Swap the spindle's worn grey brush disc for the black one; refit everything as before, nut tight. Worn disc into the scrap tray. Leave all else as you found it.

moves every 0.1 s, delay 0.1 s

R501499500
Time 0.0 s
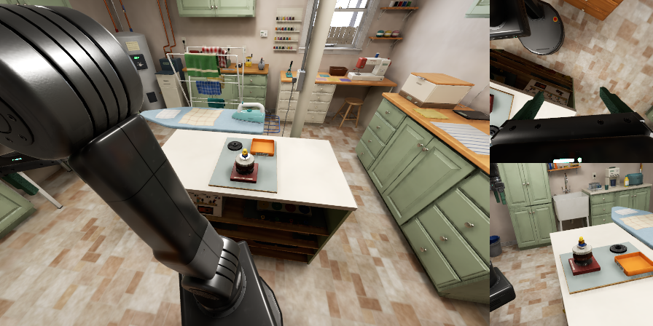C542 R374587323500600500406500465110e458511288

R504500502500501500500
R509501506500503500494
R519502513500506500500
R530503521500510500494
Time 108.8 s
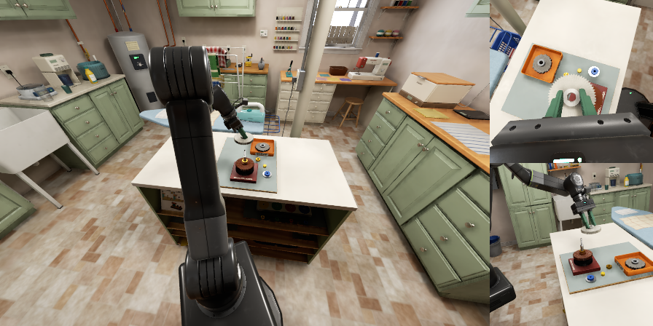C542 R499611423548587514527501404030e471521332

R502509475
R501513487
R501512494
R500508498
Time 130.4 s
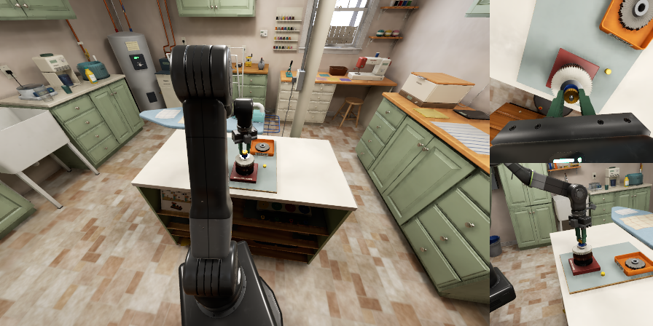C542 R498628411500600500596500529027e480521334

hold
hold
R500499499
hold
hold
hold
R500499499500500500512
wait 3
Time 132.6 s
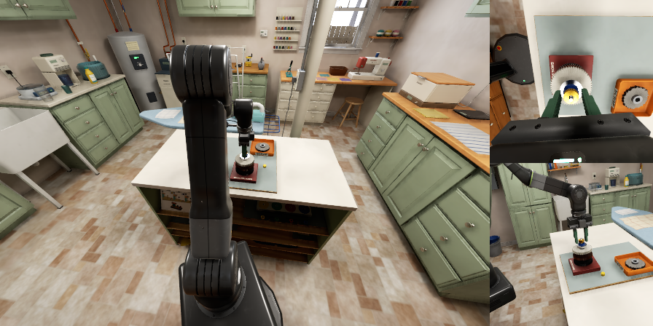C542 R498629411500600500493500600039e480521334

R499499499500445500500
R499499499500445500500
R500499499500445500500
R500499498500445500500
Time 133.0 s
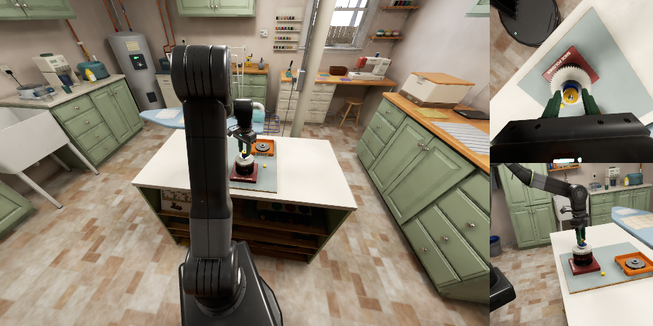C542 R498629411500600500422500562039e480521334

R500499498500445500500
R500499499500445500500
R500499499500444500500
R499499499500444500500
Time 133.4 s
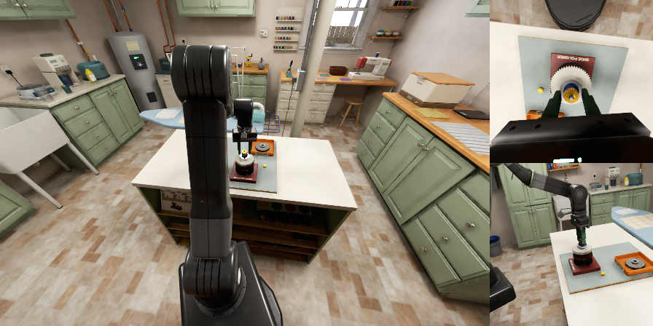C542 R498628411500600500401500484039e480521334

R499499498501445500500
R500499498501445500500
R500499498500445500500
R500499499500445500500
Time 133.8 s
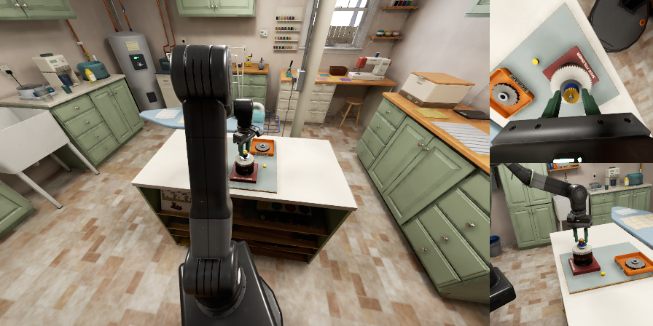C542 R498628411500600500446500416039e480521334

R499499499500445500500
R499499499500445500500
R500499499501445500500
R500499499501444500500
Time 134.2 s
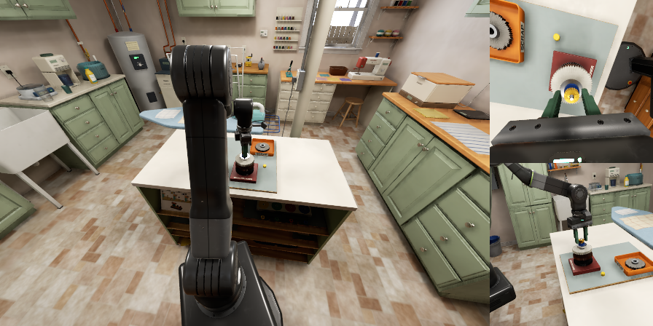C542 R498628411500600500526500403039e480521334

R500498498500444500500
R499499499500445500500
R500499499500454500500
R500499499500475500500
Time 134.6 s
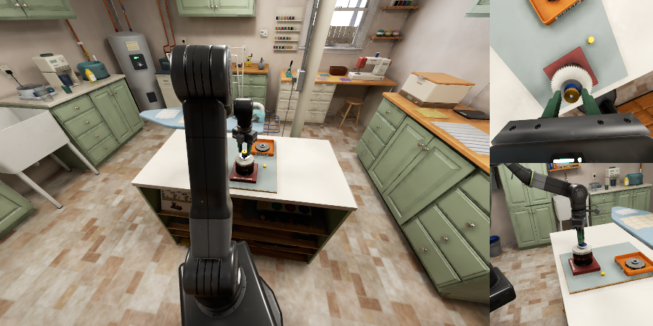C542 R498628411500600500589500455039e480521334

hold
R499499498501499500500
R499499498501500500461
hold
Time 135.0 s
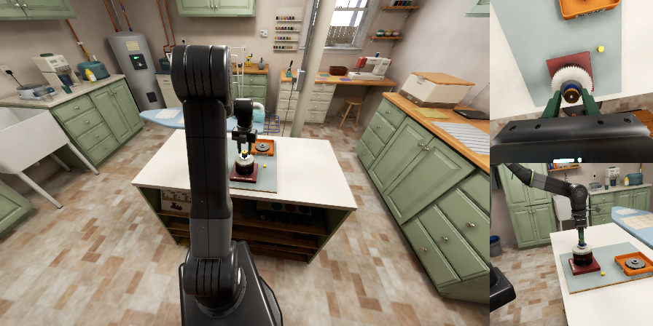C542 R498628411500600500597500476039e480521334

hold
hold
hold
hold
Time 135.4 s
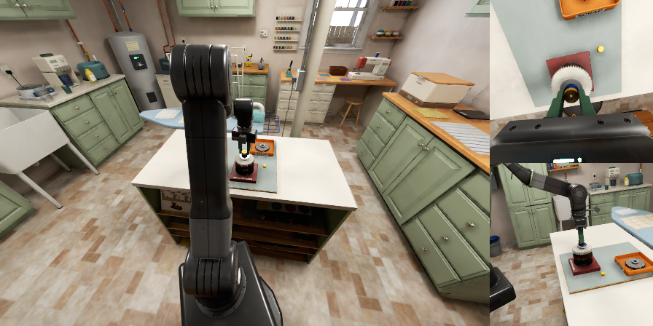C542 R498628411500600500597500475027e480521334

R499499499500509500500
R499499499500530500500
R499499499500548500500
R499500499500554500500
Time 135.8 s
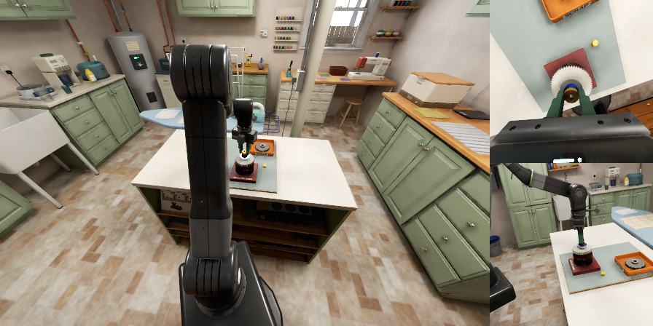C542 R498628411500600500585500448027e480521334

R499500499500555500500
R499500499500556500500
R499500499500556500500
R499500499500555500500
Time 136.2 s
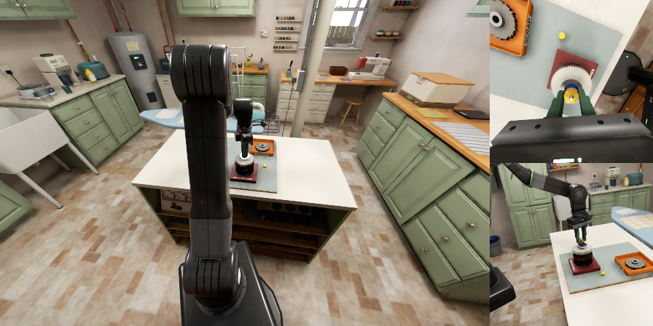C542 R498628411500600500519500402027e480521334

R499500499500555500500
R499500499500555500500
R499500499500555500500
R499500499500556500500
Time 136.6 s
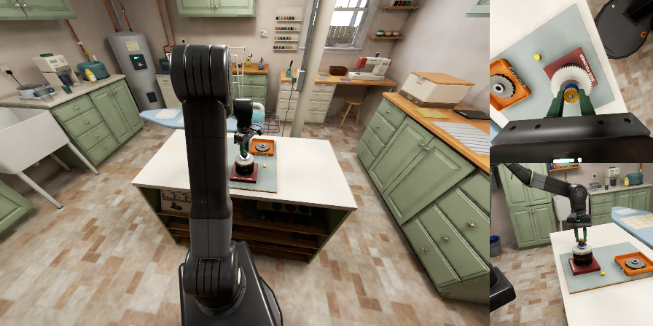C542 R498628411500600500440500420027e480521334

R499499499500556500500
R499499499500555500500
R499500499500555500500
R499500499500555500500
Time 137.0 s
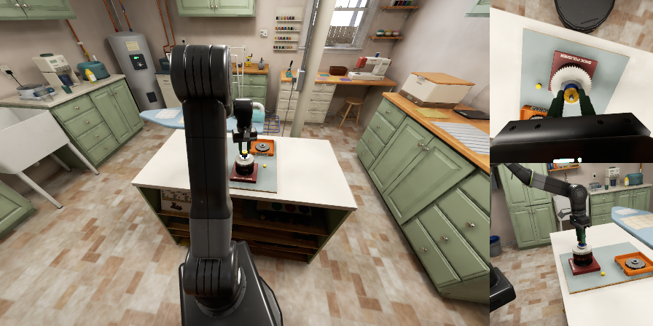C542 R498628411500600500400500491027e480521334

R499500499500556500500
R499500499500556500500
R499500499500555500500
R499500499500555500500
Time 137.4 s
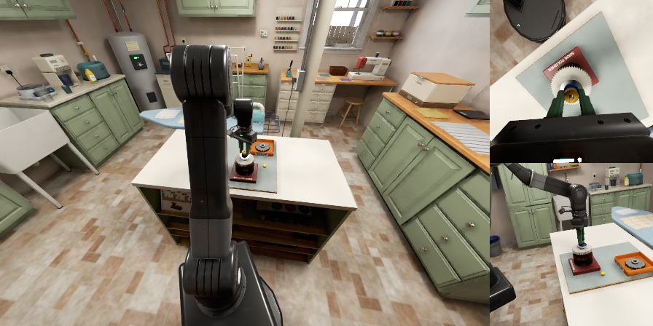C542 R498628411500600500427500568027e480521334

R499500499500555500500
R499500499500556500500
R499500499500556500500
R499500499500555500500
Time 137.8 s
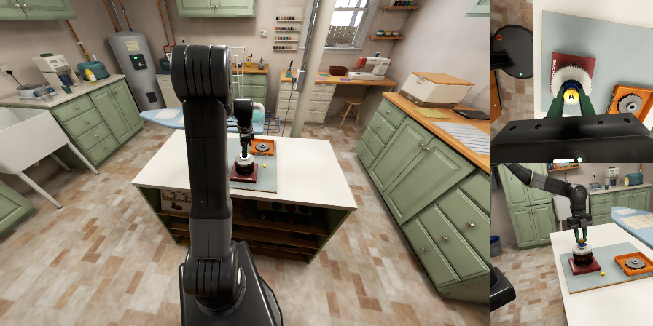C542 R498628411500600500501500600027e480521334

R499499499500555500500
R499499499500555500500
R499500499500555500500
R499500499500556500500
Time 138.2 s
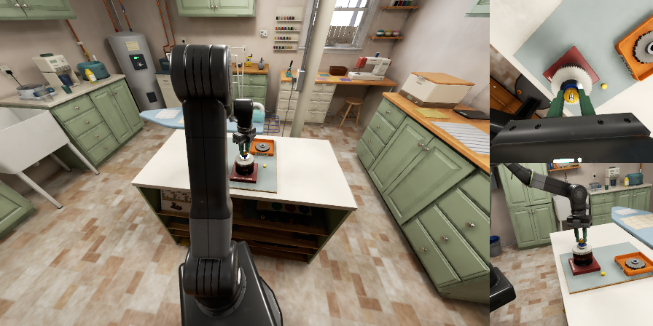C542 R498628411500600500575500566027e480521334

R499500499500547500500
R499499499500525500500
R499499499500508500500
hold
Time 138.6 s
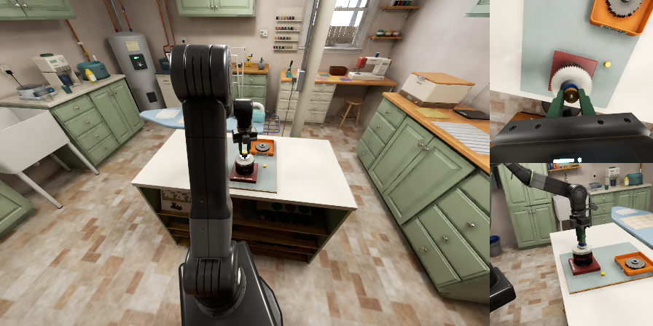C542 R498628411500600500598500519027e480521334

hold
R499499499500499500512
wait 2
R499499499500500500500
hold
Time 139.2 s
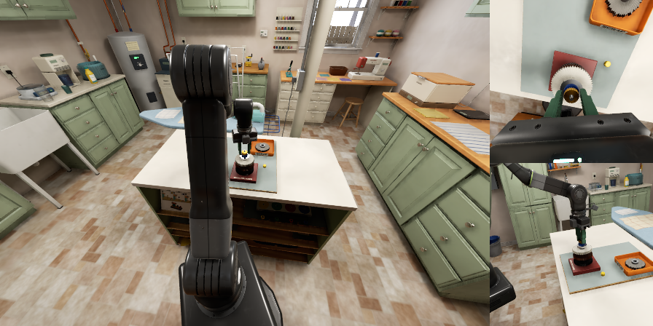C542 R498628411500600500598500518039e480521334

hold
R500500499500491500500
R500500499500470500500
R500499499500452500500
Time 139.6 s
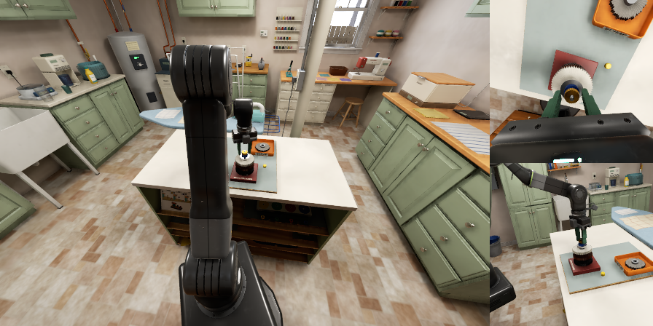C542 R498629411500600500596500529039e480521334

R500499499500446500500
R500499498500445500500
R500499498500445500500
R500499499500444500500
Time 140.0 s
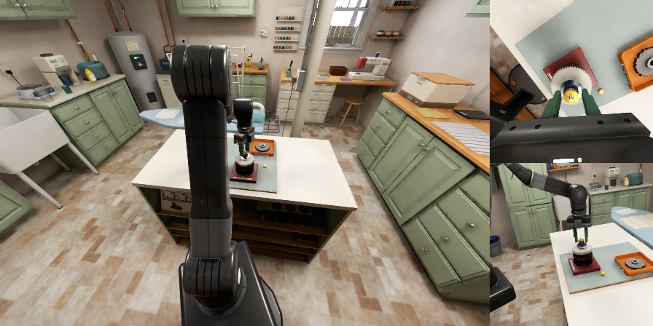C542 R498628411500600500545500590039e480521334

R500499499500444500500
R499499499500445500500
R499499498500445500500
R500499498500445500500
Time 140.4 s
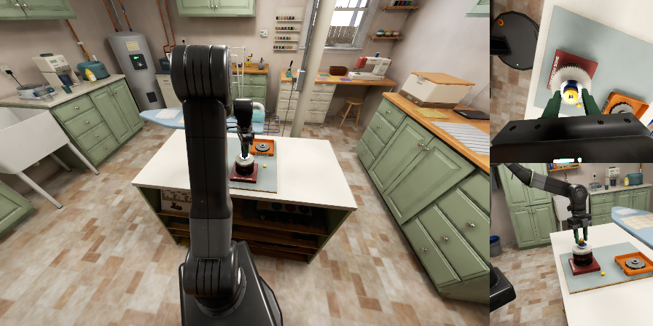C542 R498628411500600500463500593039e480521334

R500499499500445500500
R500500499500444500500
R499500499500444500500
R499499499500445500500
